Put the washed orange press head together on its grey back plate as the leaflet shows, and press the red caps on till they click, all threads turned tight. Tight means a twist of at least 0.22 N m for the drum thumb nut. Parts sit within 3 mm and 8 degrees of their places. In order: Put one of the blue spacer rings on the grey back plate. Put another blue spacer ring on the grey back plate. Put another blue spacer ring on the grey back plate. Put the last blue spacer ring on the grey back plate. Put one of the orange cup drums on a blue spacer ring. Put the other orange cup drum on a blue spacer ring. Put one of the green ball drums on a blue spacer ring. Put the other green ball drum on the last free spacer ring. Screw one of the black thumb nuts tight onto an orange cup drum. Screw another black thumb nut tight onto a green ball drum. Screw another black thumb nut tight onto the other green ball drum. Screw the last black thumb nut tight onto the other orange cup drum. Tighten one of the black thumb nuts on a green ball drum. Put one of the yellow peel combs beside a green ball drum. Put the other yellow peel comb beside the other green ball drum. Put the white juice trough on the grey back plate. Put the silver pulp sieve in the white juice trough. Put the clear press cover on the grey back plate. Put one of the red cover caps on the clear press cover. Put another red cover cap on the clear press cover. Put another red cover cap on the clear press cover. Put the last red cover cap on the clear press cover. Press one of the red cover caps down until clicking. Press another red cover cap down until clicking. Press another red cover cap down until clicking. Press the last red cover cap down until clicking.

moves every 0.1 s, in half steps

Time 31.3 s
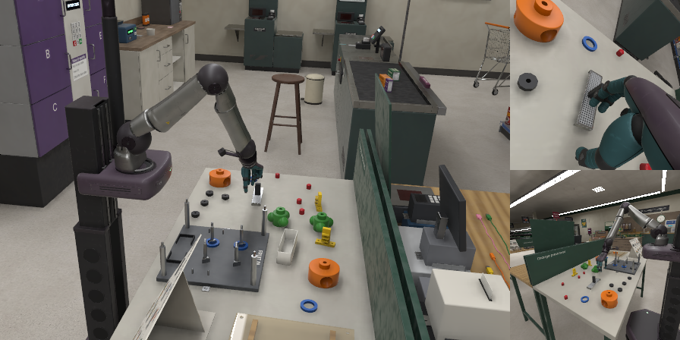C524 R501714701500600499522501598058t515510624i524583625m506583625r490540566l478539559e470589630

R503498635500472500500e512514629
R503498635501472498500e505520625
R503498635501472498500e500524620
R503498635503472499500e497532618
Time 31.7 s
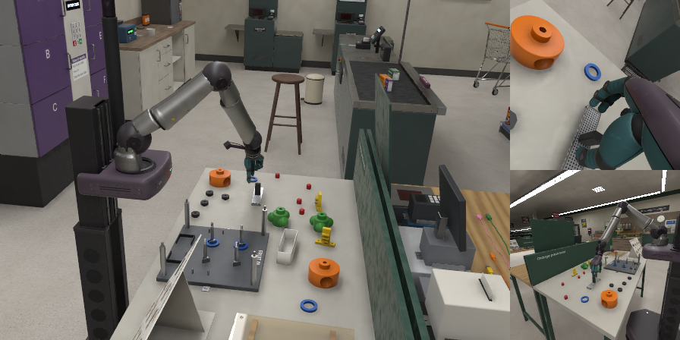C524 R502714725501600499505501600058t515510624i524583625m506583625r490540566l478539559e471592652

R503498635502472501500e495538613
R504498634502472501500e488544618
R504502634500472500500e484554617
R502512633500474500500
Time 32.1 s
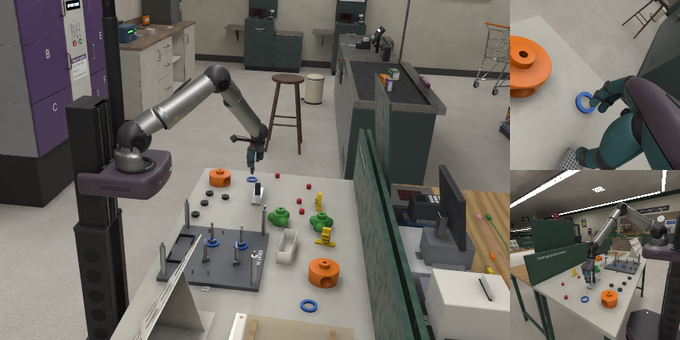C524 R503715745500600499491501600058t515510624i524583625m506583625r490540566l478539559e469599672

R504528627501476498500
R502548605503482499500e490594594
R502566577503486499500
R498570547
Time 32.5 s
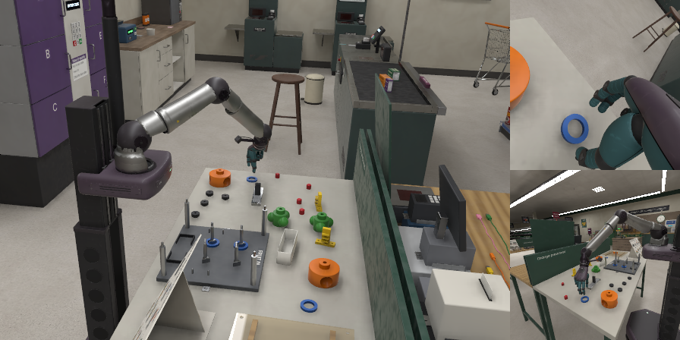C524 R504723766500600500478500597058t515510624i524584625m506583625r490540566l478539559e468613688

R499562522
R499540506
hold
hold
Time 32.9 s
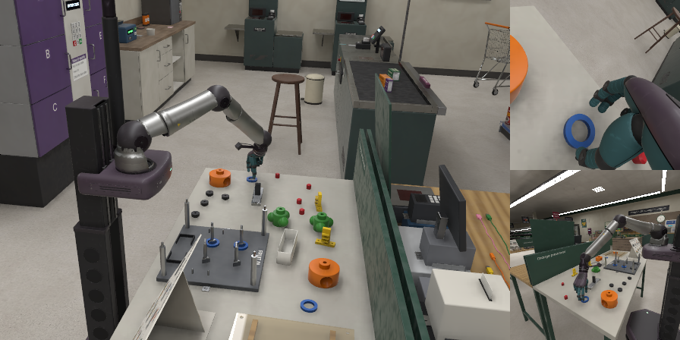C524 R504730768500600500477500597058t515510624i524584625m506583625r490540566l478539559e468622691

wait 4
R498498496
hold
hold
R498496496
hold
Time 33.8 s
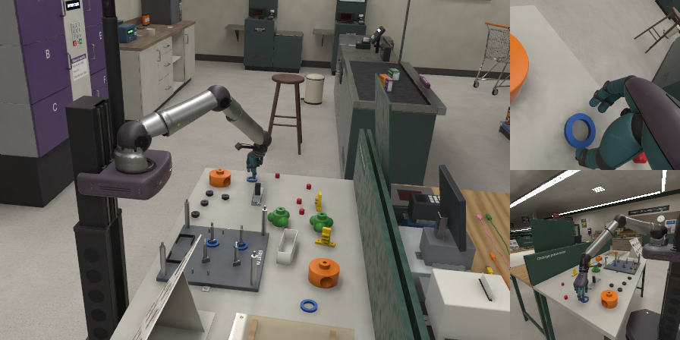C524 R504730767500600500477500597058t515510624i524584625m506583625r490540566l478539559e469621691

hold
hold
R497514498t500501500i500499500
R497528498
